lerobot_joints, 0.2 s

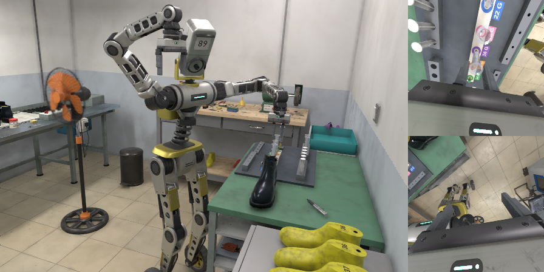R joints 16 143 19 96 -29 111 -160, 251 -316 516, 0 0 -100, 0 -100 0, 110. L joints 109 69 -111 112 -85 85 -27, 397 319 167, 0 0 -100, -93 -37 0, 30. Torso joints 473. Base. Camera 1168 -1156 624, -63 72 -28, 74 67 4
{"right_j1.pos": 16.1, "right_j2.pos": 143.1, "right_j3.pos": 18.6, "right_j4.pos": 96.1, "right_j5.pos": -29.5, "right_j6.pos": 111.2, "right_j7.pos": -160.1, "right_grip.pos": 100, "left_j1.pos": 109.0, "left_j2.pos": 69.2, "left_j3.pos": -110.8, "left_j4.pos": 112.1, "left_j5.pos": -85.2, "left_j6.pos": 84.8, "left_j7.pos": -26.9, "left_grip.pos": 27, "t1.pos": 473.3, "forward.pos": 0.0, "left.pos": 0.0, "turn_left.pos": 0.0}

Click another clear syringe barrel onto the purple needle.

{"right_j1.pos": 16.0, "right_j2.pos": 143.1, "right_j3.pos": 18.6, "right_j4.pos": 96.1, "right_j5.pos": -29.4, "right_j6.pos": 111.2, "right_j7.pos": -160.1, "right_grip.pos": 100, "left_j1.pos": 108.6, "left_j2.pos": 69.2, "left_j3.pos": -111.0, "left_j4.pos": 112.2, "left_j5.pos": -85.5, "left_j6.pos": 84.3, "left_j7.pos": -26.9, "left_grip.pos": 19, "t1.pos": 473.3, "forward.pos": 0.0, "left.pos": 0.0, "turn_left.pos": 0.0}
